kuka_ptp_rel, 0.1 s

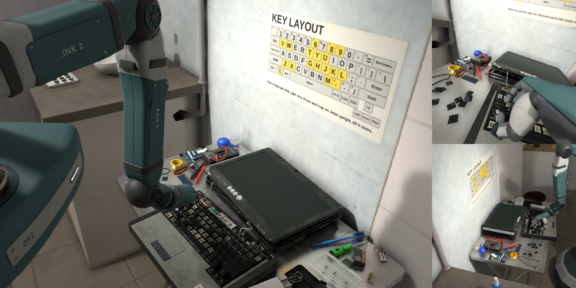R joints -63 76 114 -55 42, 242 430 50, -25 40 -88, 86 51 -1, 15, tips 17 26 106, 17 68 108, 6 43 74. Torso joints 753. Base. Camera 387 -313 695, -4 86 -51, 100 5 0

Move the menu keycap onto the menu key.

PTP_REL {A1 -0.32, A2 0.96, A3 -1.12, A4 0.13, A5 0.12}
GRIP(14.4)
